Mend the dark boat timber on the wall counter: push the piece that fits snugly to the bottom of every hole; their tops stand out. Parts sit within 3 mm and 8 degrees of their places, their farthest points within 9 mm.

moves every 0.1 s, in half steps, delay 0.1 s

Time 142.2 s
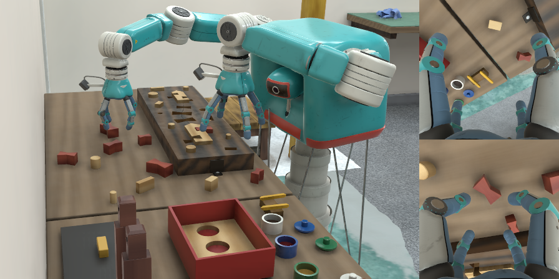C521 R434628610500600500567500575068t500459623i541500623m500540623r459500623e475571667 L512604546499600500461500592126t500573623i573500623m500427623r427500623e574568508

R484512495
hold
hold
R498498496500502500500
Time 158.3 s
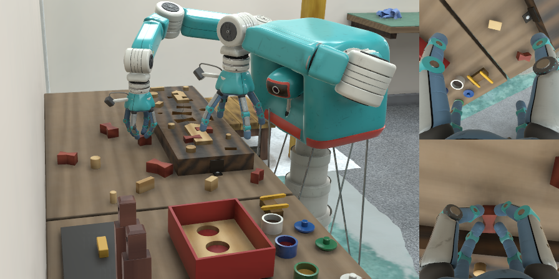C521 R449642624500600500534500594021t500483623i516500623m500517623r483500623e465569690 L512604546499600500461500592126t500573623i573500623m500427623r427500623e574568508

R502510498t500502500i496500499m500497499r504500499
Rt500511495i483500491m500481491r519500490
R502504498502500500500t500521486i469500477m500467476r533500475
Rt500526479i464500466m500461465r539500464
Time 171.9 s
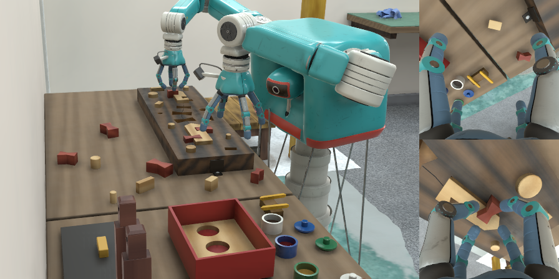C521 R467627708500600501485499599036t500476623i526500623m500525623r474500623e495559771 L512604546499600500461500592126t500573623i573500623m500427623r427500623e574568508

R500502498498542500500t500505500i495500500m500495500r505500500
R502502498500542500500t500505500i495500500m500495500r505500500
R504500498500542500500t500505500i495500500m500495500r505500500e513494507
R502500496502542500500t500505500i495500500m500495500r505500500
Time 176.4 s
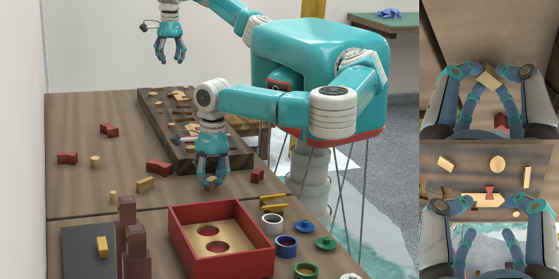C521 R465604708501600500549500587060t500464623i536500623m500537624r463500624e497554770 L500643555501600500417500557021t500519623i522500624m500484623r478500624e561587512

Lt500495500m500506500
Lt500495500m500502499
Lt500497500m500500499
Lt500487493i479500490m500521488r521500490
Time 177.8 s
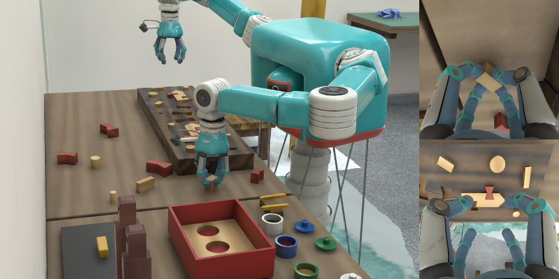C521 R465604708501600500549500587060t500464623i536500623m500537624r463500624e497554770 L500643555501600500417500556011t500513621i519500622m500488623r481500622e561587512

L502500500
hold
L502490498
L502474498
L504452502500504500500
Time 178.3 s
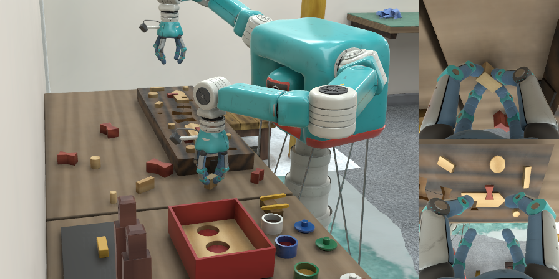C521 R465604708501600500549500587060t500464623i536500623m500537624r463500624e497554770 L500640555501600500417500557011t500513621i519500622m500488623r481500622e561585512

L507434511500508500500
L513434531500522500500
L523448558500540500500
L529468577500554500500
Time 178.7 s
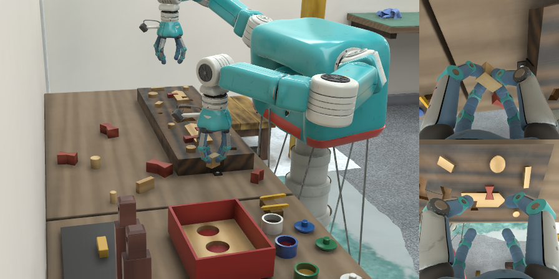C521 R465604708501600500549500587060t500464623i536500623m500537624r463500624e497554770 L503627562501600500428500569011t500513621i519500622m500488623r481500622e559579513

L532484583502560500500
L534496586502560500500e440494537
L534502586500560500500
L529502579500556500500t500472478i459499464r541499464
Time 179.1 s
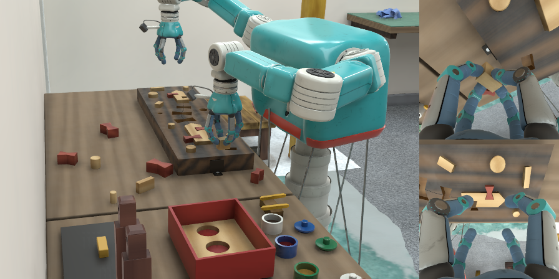C521 R465604708501600500549499587060t500464623i536500623m500537624r463500624e497554770 L509625581500600500465500594011t500513621i519500622m500488623r481500622e550579518

L524500565502546500500i459499464r541499464
L520500546502532500500i459499464r541499464
L513502529500520498500i459499464r541499464
L507502515500510498500i459499463r541499464
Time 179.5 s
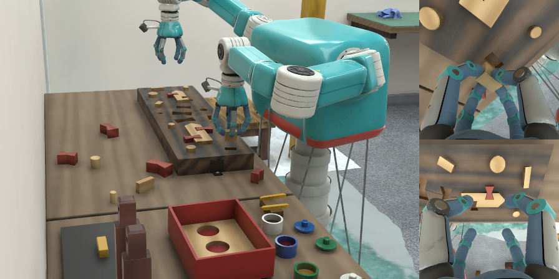C521 R465604708501600500549500587060t500464623i536500623m500537624r463500624e497554770 L513625592501600500491500600011t500513621i519500622m500488623r481500622e543579524

Li459499463r541498464
Li459498464r541498464
Li459498464r541498464
Li459498464r541498464
L502512498492502497500i459498464r541498464
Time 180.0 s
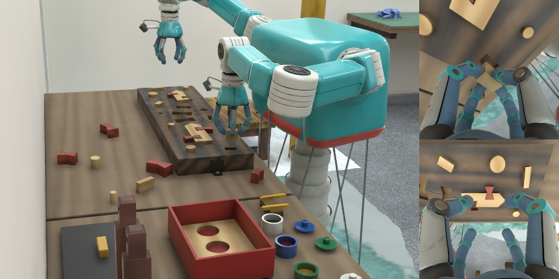C521 R465604708501600500549500587060t500464623i536500623m500537624r463500624e497554770 L513625593501600500492500600011t500513621i519500622m500488623r481500622e542579524

L502534500479504490500i459498464r541498464
L502540502477502488500i459498464r541498464
L502530500487500493500i459498464r541498464
L502516500i459498464r541498464
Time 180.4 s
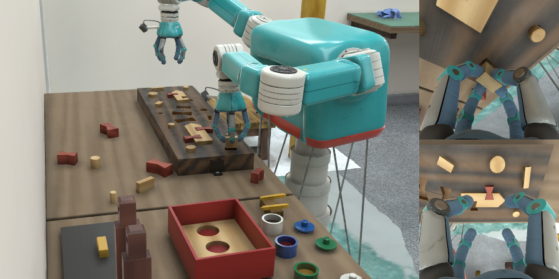C521 R464604708501600500549500587060t500464623i536500623m500537624r463500624e497554770 L513631593508599487494513599011t500513621i519500622m500488623r481500622e536581530

L500508502i459498464r541498464
L496506504502500502500t500473478i459498464r541498464
L496506502506500505500i459498464r541498464
L500504498509500507500i459498464r541498464
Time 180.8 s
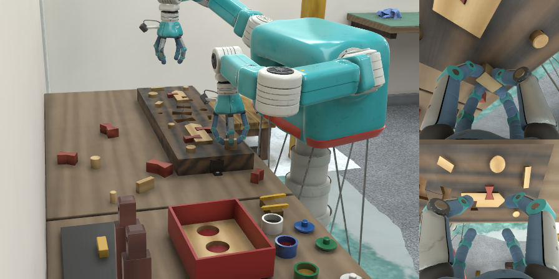C521 R465604708501600500549500587060t500464623i536500623m500537624r463500624e497554770 L513632594507599488494513599011t500513621i519500622m500488623r481500622e536582530

L502506498513500509500i459498464r541498464
L502508496513500511500i459498464r541498464
L502510496511500509500i459498464r541498464
L502510496509500507500i459498464r541498464
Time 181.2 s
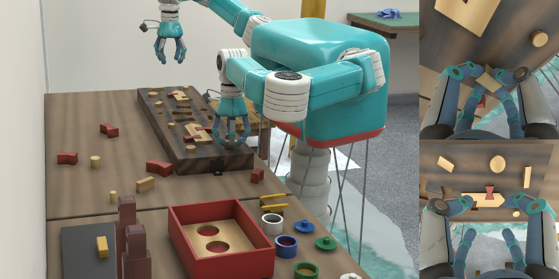C521 R465604708501600500549500587060t500464623i536500623m500537624r463500624e497554770 L513633593500600495494505600011t500513621i519500622m500488623r481500622e540584526

L504510496t500473479i459498464r541498464
L504510496i459498464r541498464
Li459498464r541498464
Li459498464r541498465
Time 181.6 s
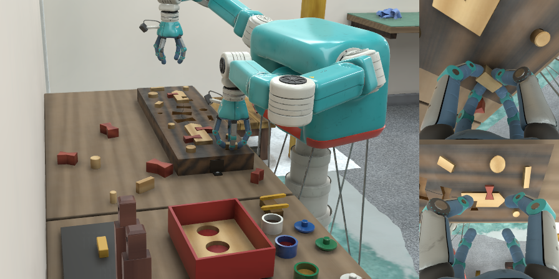C521 R465604708501600500549500587060t500464623i536500623m500537624r463500624e497554770 L513635593499600498494502600011t500513621i519500622m500488623r481500622e542585524

Li459498464r541498465
Li459498464m500541457r541497464
L502508498i459497464r541497464
L502516498i459497464r541497464
L502520498i459497464m500541459r541497465
L502524498i459497464r541497465
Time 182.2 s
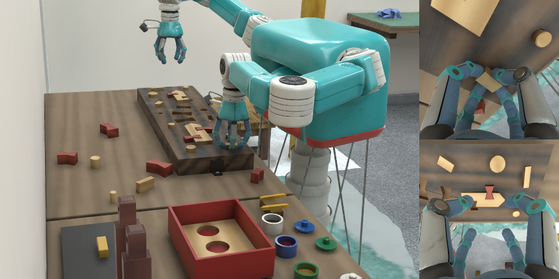C521 R465603708500600500549500587060t500464623i536500623m500537624r463500624e497554770 L513635593498600497494502600011t500513621i519500622m500488622r481500622e542585524

Lt500472477
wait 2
L502514498t500478484i466500475m500534472r534500476
L502504498t500492496i486500494m500514493r514500494
L502502498t500501500i501500500m500499500r500500501
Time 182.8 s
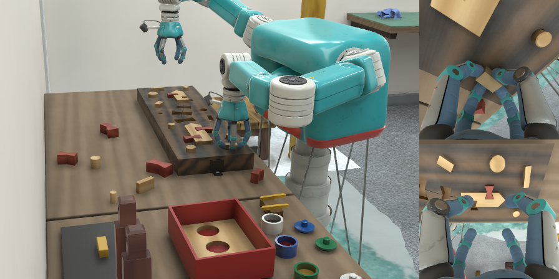C521 R465604708501600500549499587060t500464623i536500623m500537624r463500624e497554770 L513635593499600497494502600012t500514622i519500622m500488623r481500622e542585524

Lt500502500i502500500m500498500r499500500
Lt500503500i502500500m500497500r498500500
Lt500503500i503500500m500497500r496500500
Lt500512500i510500500m500485500r489500500
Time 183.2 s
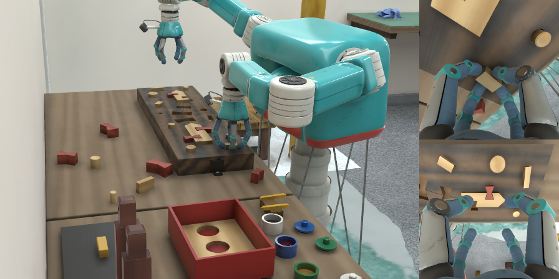C521 R465604708501600500549500587060t500464623i536500623m500537624r463500624e497554770 L513635593499600498494502600019t500517622i522500622m500485623r478500622e542585524

Lt500514501i512500501m500483500r487500501
L502498498502502498500t500514501i512500501m500483500r487500501
L502488498504502498500t500511501i509500500m500493500r489500501
L502480496504500500500t500503500i503500500m500500501r497500500
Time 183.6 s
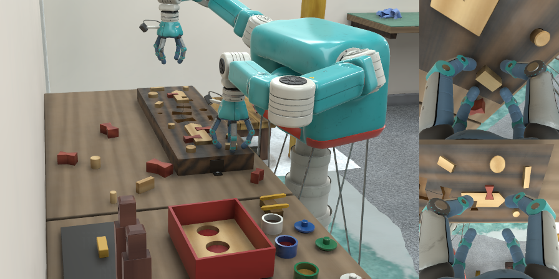C521 R465604708501600500549500587060t500464623i536500623m500537624r463500624e497554770 L513634593500600499494501600051t500532623i534500623m500468623r465500623e542585524

L502476496t500497500i495500500m500503500r505500500
L502480498m500503500r507500500
Li494500500r506500500
L502498498t500498500i497500500
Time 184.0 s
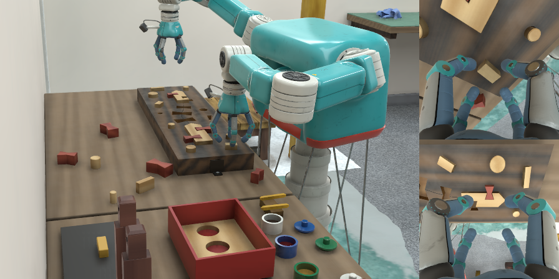C521 R465604708501600500549500587060t500464623i536500623m500537624r463500624e497554770 L513630593499600500494500600045t500530623i530500623m500471623r470500623e543582524

hold
hold
L502502498500482500500t500496500i495500500m500505500r504500500
L500502498500464500500
L500504498500458500500t500496500i495500500m500505500r504500500
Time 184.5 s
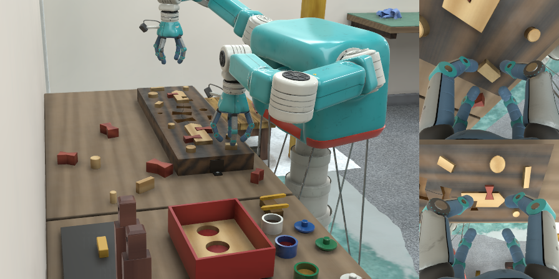C521 R465604708501600500549500587060t500464623i536500623m500537624r463500624e497554770 L513630593499600500485500599040t500527623i527500623m500473623r473500623e542582524

L502504498502458500500t500496500i495500500m500505500r504500500
L502502498502456500500i495500500m500505500r504500500
L502502498500456500500t500496500i495500500m500505500r504500500
L502502498500458500500t500496500i495500500m500505500r504500500
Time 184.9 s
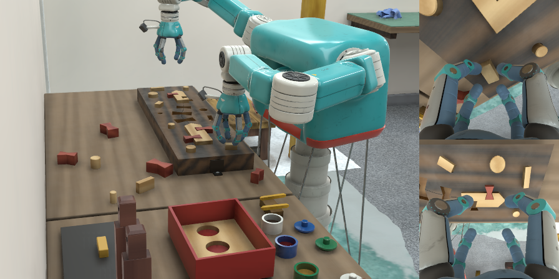C521 R465604708501600500549500587060t500464623i536500623m500537624r463500624e497554770 L513630593499600500455500589030t500522623i521500623m500479623r477500623e543583524

L502502498500458500500t500496500i495500500m500505500r504500500
L502502498500458500500t500496500i495500500m500505500r504500500
L502504498500460500500t500496500i495500500m500505500r505500500
L502508498500476500500t500496501i495500500m500505500r505500500
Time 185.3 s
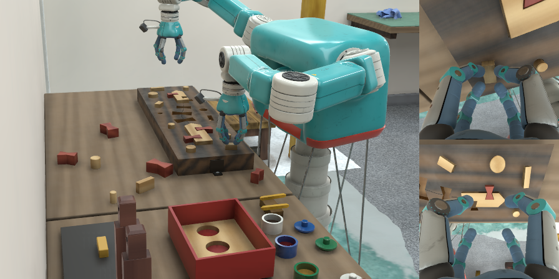C521 R465604708501600500549500587060t500464623i536500623m500537624r463500624e497554770 L513631593500600500429500571019t500517623i516500623m500484623r482500623e542583524

L502512498500492500500t500496501i494500500m500505500r505500500
L500514498t500496500i494500500m500505500r505500500
L500516498t500495500i494500500m500505500r505500500e483500514
L502520498t500495500i495500500m500505500r505500500
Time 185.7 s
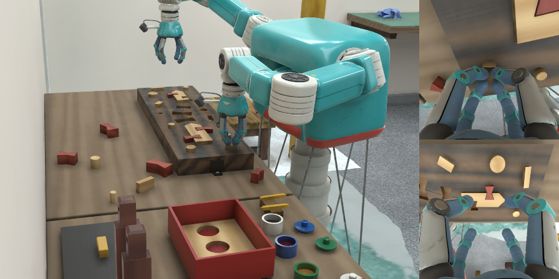C521 R465604708500600500549500587060t500464623i536500623m500537624r463500624e497554770 L513632593499600500424500565007t500511623i508500623m500490623r488500623e542583524

L502524498t500495500i495500500m500505500r505500500
L504526496t500495500i495500500m500505500r505500500
Lt500494500m500505500r505500500
Lr506500499
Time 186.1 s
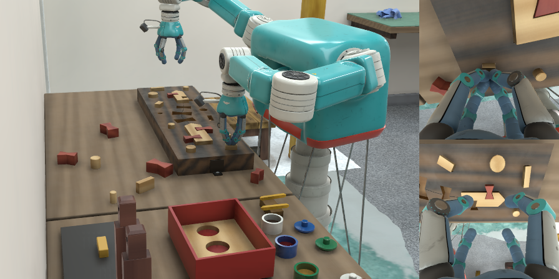C521 R465604708500600500549500587060t500464623i536500623m500537624r463500624e497555770 L513631593498600500424499565002t500508624i506500624m500492624r491500624e542582524

Lt500490495i487500493m500513493r512500493
L504524496t500484490i478500485m500522485r521500486
L509500491500498498500t500494494i489500492m500511492r510500492
L516472481500496498500t500515499i512500499m500488499r487500499
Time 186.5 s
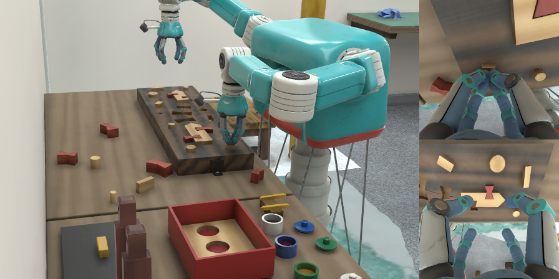C521 R465604708501600500549500587060t500464623i536500623m500537624r463500624e497555770 L513631593499600500424499565000t500506624i505500624m500494624r494500623e543582523

L528464458500490500500t500527500i528500499m500473500r473500500
L542476436500484500500t500523500i529500500m500473500r472500501
L552494418500480500500t500516500r480500501
L554502415500478500500m500490500
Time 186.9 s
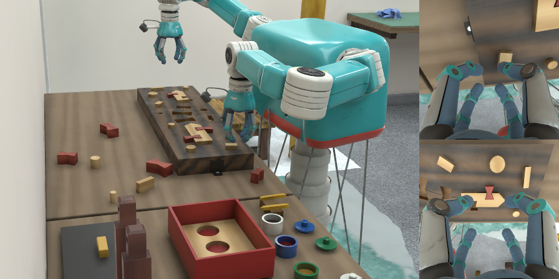C521 R465604708501600500549500587060t500464623i536500623m500537624r463500624e497555770 L520626583499600499418500558046t500530623i529500623m500471623r471500623e556578514

L549508428500480500500i504500500
L537516445500486498500
L521520466500492498500
L512518481500496500500
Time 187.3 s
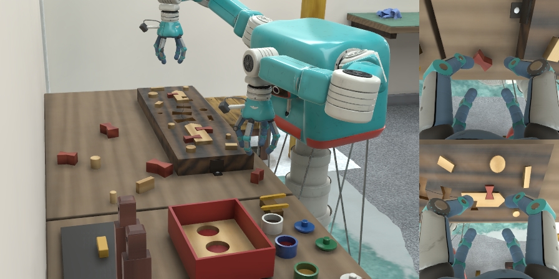C521 R465604708501600500549500587060t500464623i536500623m500537624r463500624e497555770 L529628569500600499412500547057t500535623i535500623m500465623r465500623e572577508

L507512493
hold
L500502498
hold
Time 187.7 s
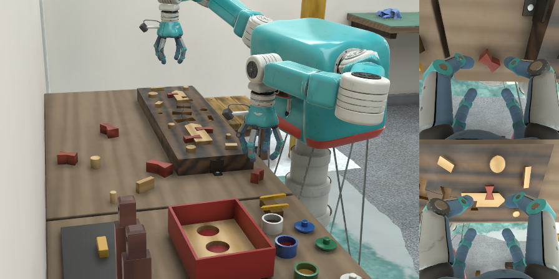C521 R465604708501600500549500587060t500464623i536500623m500537624r463500624e497555770 L530630568500600499411500546057t500535623i535500623m500465623r465500623e574578507

L502506498t500495500i496500500m500505500r504500500
L502524498502498500500t500494500i495500500r505500500
L500544498t500494500i495500500m500505500r505500500
L500552498502498498500t500494500i495500500m500505500r505500500
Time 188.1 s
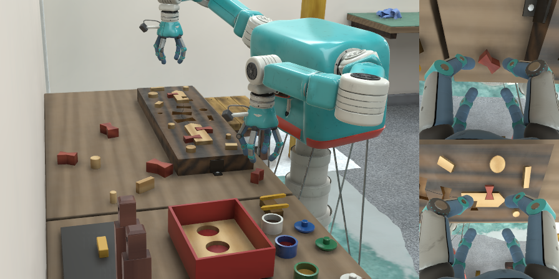C521 R465604708501600500549500587060t500464623i536500623m500537624r463500624e497555770 L529633568500600500411500545048t500530623i532500623m500469623r468500623e574580507

L502550498t500494500i495500500m500505500r505500500
L502538498t500494500i495500500m500505500r505500500
L502524498t500494500i495500500m500505500r505500500
L502512498t500494500i495500500m500505500r505500500e475502508
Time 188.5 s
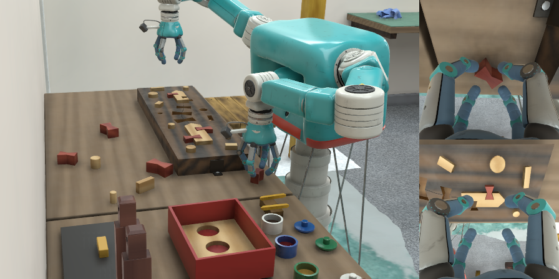C521 R465604708501600500549500587060t500464623i536500623m500537624r463500624e497555770 L529642568501600500411500545036t500523623i526500623m500474623r473500623e573585507

Lt500494500i495500500m500506500r505500500
Lt500494500i495500500m500506500r505500500
Lt500494500i500500499m500506500r501500500
Lt500494500i500500499m500506500
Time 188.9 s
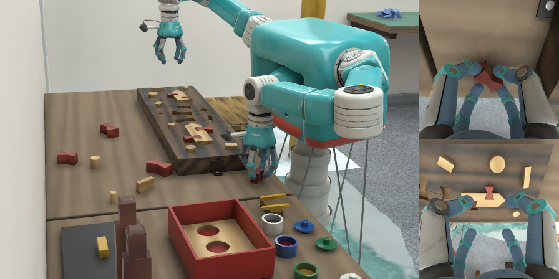C521 R465604708501600500549500587060t500464623i536500623m500537624r463500624e497554770 L529643568501600500411500545022t500516624i523500624m500480624r477500624e573585507

Lt500494500m500506500
Lt500494499m500506499r500500499
Lm500506499
Lt500500499i500500501
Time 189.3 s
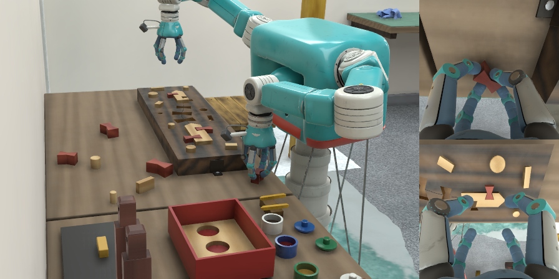C521 R465604708501600500549500587060t500464623i536500623m500537624r463500624e497554770 L529643568501600500411500545010t500509624i524500623m500486624r476500623e573585507

Lt500487492i482500492m500518489r520500491
Lt500475481i466500478m500533473r536500477
Lt500469473i458500465m500540459r543500465
Li459500466m500539460
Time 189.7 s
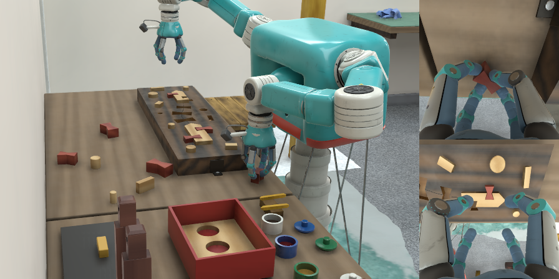C521 R465604708501600500549500587060t500464623i536500623m500537624r463500624e497554770 L529643568501600500411500545005t500508622i521500622m500489622r479500622e573585507

Li460500468m500539461
Lt500471475
hold
L500498496
L500482496
L502464498
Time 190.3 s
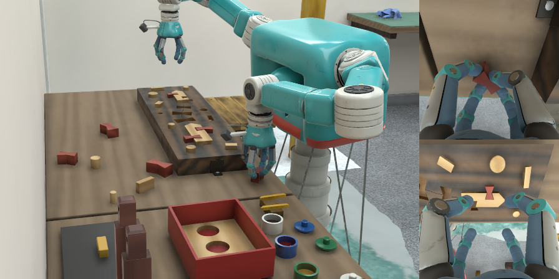C521 R465604708501600500549500587060t500464623i536500623m500537624r463500624e497554770 L529641568500600500411500545005t500507622i521500622m500489622r479500622e573584507

L502442498
L502430498
L502430498
L502442496
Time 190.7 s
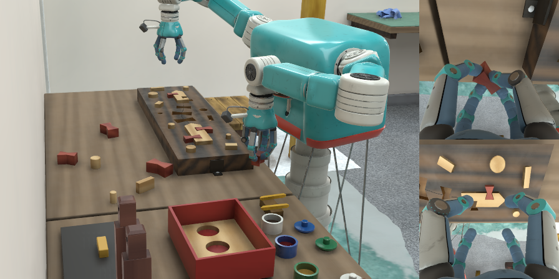C521 R465604708501600500549500587060t500464623i536500623m500537624r463500624e497554770 L529627568500600500411500545005t500507622i521500622m500489622r479500622e574576507

L502460496
L502476498
L502490498
hold
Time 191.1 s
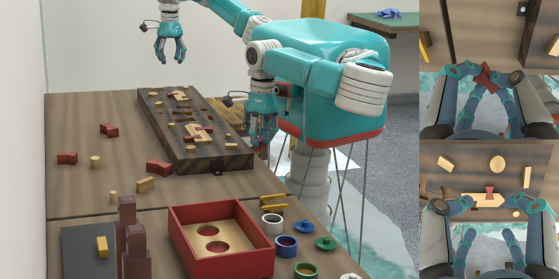C521 R465604708501600500549500587060t500464623i536500623m500537624r463500624e497554770 L529621568500600500411500545005t500507622i521500622m500489622r479500622e574573508

hold
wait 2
B500500497
B500500490
B499500477
